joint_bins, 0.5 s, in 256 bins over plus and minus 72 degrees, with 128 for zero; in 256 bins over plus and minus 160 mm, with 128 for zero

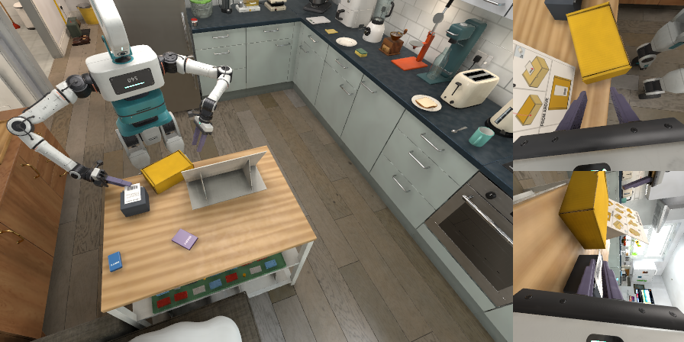R joints 55 73 -109 98 -129 -37 -68, 464 -238 841, 65 72 -22, 31 1 95, 15. L joints 74 54 -78 102 -83 72 -45, 459 161 911, 0 -42 -91, -100 0 0, 53. Torso joints 375. Base. Camera 1485 -149 1913, -53 37 -76, 55 83 2

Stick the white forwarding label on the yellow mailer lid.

128 128 128 128 128 128 128 0 128 128 128 128 128 128 128 106 128 128 128 128
